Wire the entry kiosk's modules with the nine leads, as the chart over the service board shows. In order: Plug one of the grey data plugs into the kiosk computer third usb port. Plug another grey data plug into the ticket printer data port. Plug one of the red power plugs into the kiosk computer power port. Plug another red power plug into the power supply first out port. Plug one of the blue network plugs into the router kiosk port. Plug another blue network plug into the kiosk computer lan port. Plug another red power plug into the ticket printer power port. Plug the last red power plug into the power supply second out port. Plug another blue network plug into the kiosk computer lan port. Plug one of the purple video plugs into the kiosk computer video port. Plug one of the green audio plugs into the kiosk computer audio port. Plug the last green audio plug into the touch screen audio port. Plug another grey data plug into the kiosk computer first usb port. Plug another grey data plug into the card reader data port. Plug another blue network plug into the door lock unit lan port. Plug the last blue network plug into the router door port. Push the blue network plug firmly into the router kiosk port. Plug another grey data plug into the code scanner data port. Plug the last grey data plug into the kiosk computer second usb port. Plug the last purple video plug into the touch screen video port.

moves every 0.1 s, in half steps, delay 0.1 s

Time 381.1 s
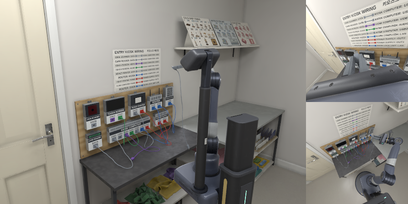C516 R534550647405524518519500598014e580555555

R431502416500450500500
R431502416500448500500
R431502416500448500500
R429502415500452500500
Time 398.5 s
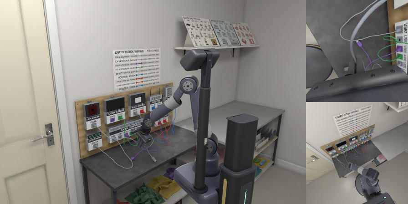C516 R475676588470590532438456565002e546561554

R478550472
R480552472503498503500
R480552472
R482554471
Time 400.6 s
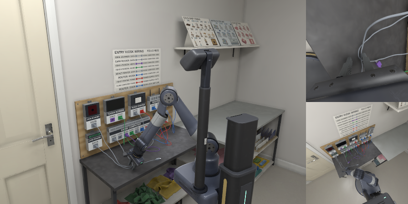C516 R463702573467588534439453563032e522575550

R507484495498502501500
R516466491496504500500
R523452493491508493500
R527446493483512485500
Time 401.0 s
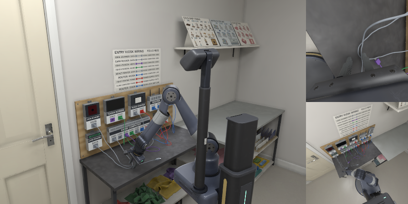C516 R466696572470590532440456567032e527571549

R527448498476514479500
R527454502471516477500
R520462502472516479500
R513472501479512485500
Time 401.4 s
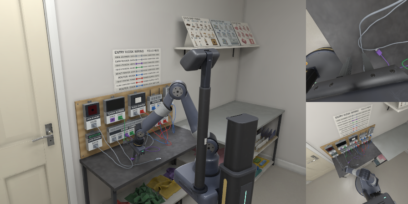C516 R471686572488598517444479580032e535566553

R509484501488506492500
hold
hold
hold
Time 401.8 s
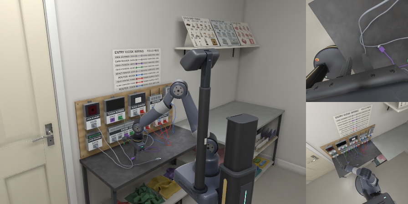C516 R472684572491599512445485582032e536566554

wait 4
R503500501
hold
hold
R501500502500502500500
R504500505498512501500
R509498507496522502500
R515498511495534504500
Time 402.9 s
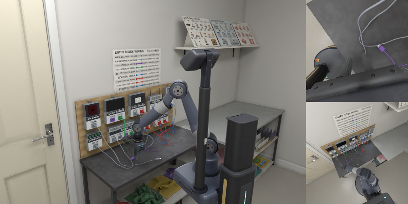C516 R473685573492599512450486586032e536566554

R518498517496546506500
R518498518495552509500
R521498520496554510500
R521496520496556510500
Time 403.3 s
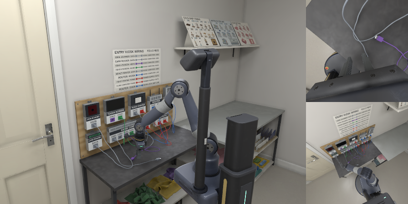C516 R476684576491599511483487598032e539565555

R519498520497556510500
R519498520499556509500
R521498520500554511500
R522496521500554511500
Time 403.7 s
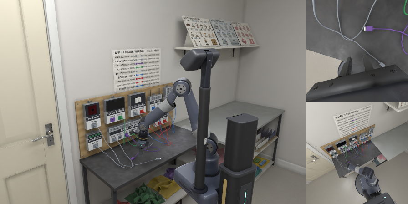C516 R480684580489598514526489596032e542563556

R522498521502556510500
R520498522504556509500
R520498522505556511500
R522496521505556511500
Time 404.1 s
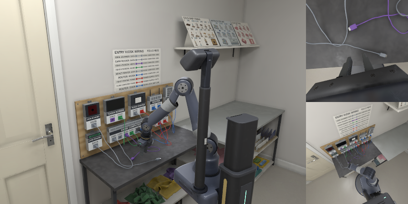C516 R484684585489597521563490577032e544562556

R522496521506556509500
R524498523507556506500
R524500523507556508500
R524498521509556507500
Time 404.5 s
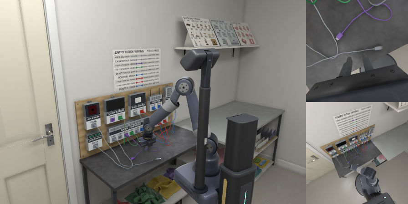C516 R489683590493595530590492544032e544562556

R524496521510556504500
R524496521510554503500
R526498522510556503500
R526498522510556503500
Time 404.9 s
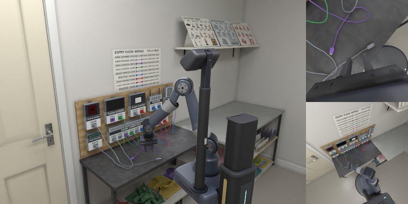C516 R494683594505593538600494503032e542563557

R525498520512556502500
R527498519511556500500
R527498519510556498500
R526498517510556498500
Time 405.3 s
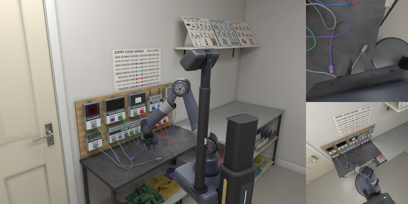C516 R499683599521589540592496461032e538565559

R526498515510556498500
R528504515509556496500
R525516514509556494500
R518536508508554493500
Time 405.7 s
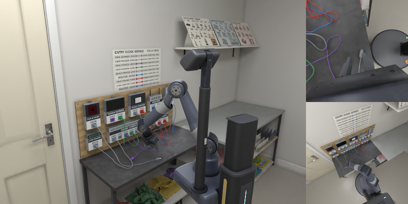C516 R505683602539586533567498426032e533570563

R514552503508552493500
R511552500506542493500
R506542500503528497500
R504524500502514499500
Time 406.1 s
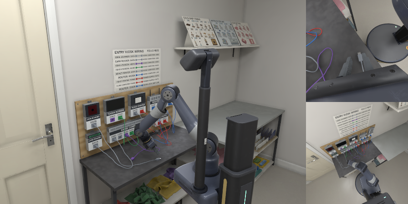C516 R507694602553582521538500407032e522579570

hold
hold
hold
hold
hold
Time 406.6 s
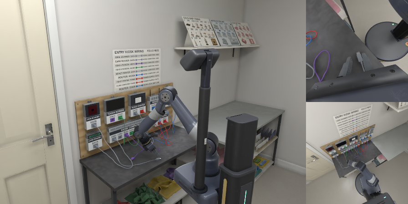C516 R507696602554582520535500406032e522579570

hold
R505510496500494500500
R509522494498488501500
R510532494498488501500
R509534496500492500500
R506528500
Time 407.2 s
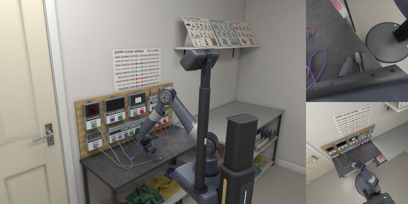C516 R509701601552582523541499409032e519582570

R503516501
R503506501
hold
hold
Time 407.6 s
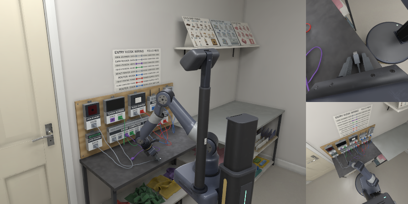C516 R509704601552582524542499409032e518583571

R502500499500498500468
hold
hold
R503500501
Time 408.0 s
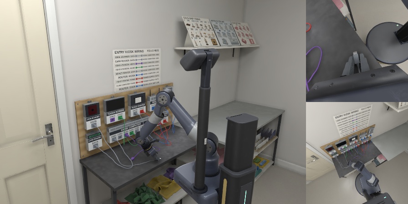C516 R509704601552582524543499410015e518583570

hold
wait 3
R500478500501502502500
R496454500501498502500
R486428497501484502500
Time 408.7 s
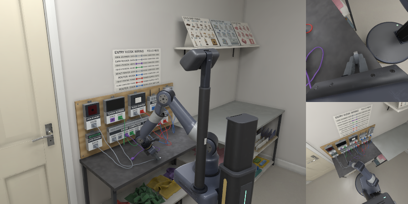C516 R509700601551582524543500410014e521580569

R476414495500470500500
R470412495502460499500
R466422496500452500500
R462428498500450500500
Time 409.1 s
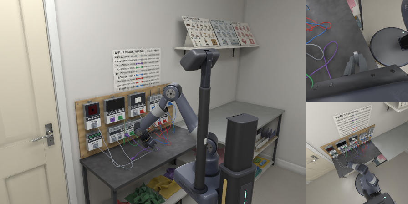C516 R502682600542582538567500426014e531570561

R459432499500450500500
R454442497500450500500
R449450497500450500500
R445458498500450500500
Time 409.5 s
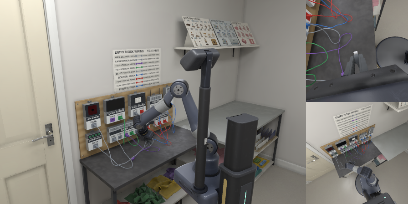C516 R491669600525582551590500456014e539565555

R441468498501450502500
R435476499501448502500
R432480497498448501500
R431484496498450501500
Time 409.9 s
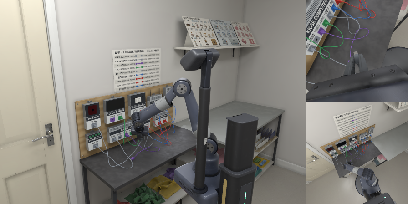C516 R477664600504583556600500493014e541564553

R431486496501450502500
R431486496501450502500
R429486496500450500500
R424492505498450501500
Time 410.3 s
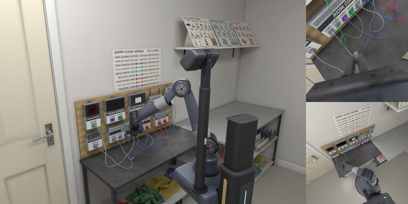C516 R461661599483583554595500530014e540564553

R417500514498450501500
R416512532500456500500
R418524548500464500500
R425534561501474502500
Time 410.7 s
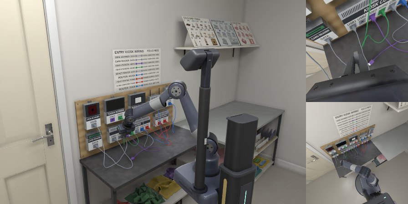C516 R443664605468584545581499559014e531570559

R437536569501480502500
R470536581500486500500
R506532590498492501500
R537528591499496503500
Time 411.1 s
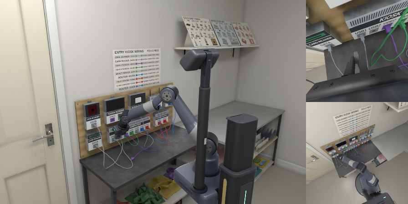C516 R435672622463584540573500568014e524578569

R553526587
R547540578
R529554570
R502546553
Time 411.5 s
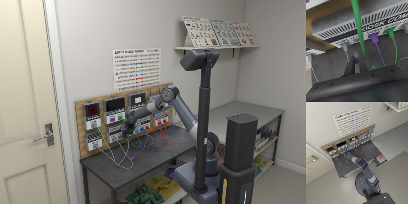C516 R444681639462584540573501569014e524581579

R485528538
R489512520
hold
hold
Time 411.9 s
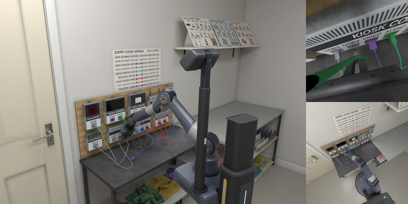C516 R442685645462583540573500569014e522586583

hold
R502498499
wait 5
R503496497
hold
hold
